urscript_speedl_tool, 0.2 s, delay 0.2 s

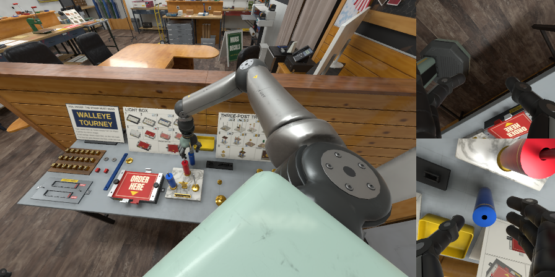R -100 659 474, 0 100 0, -94 0 -34, 58, tips 0 -39 145, 23 37 147, 0 37 147, -23 37 147. L -557 559 -63, 0 100 0, -66 0 75, 56, tips 0 37 145, 23 -95 136, 0 -36 147, -23 -95 136. Base. Camera 783, 0 75 66, 100 0 0

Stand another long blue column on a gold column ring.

speedl(in_tool([-0.001, 0.000, 0.010, 0.00, 0.00, 0.00]), a=5) # right
rq_move(168) # right
set_thumb([0.000, 0.014, 0.000]) # right
set_index([0.000, -0.015, 0.000]) # right
set_middle([0.000, -0.015, 0.000]) # right
set_ring([0.000, -0.015, 0.000]) # right
speedl(in_tool([0.000, 0.000, 0.000, 0.00, 0.00, 0.00]), a=5) # left
rq_move(142) # left
set_thumb([0.000, 0.000, 0.000]) # left
set_index([0.000, 0.000, 0.000]) # left
set_middle([0.000, 0.000, 0.000]) # left
set_ring([0.000, 0.000, 0.000]) # left
set_base([0.000, 0.000, 0.00])
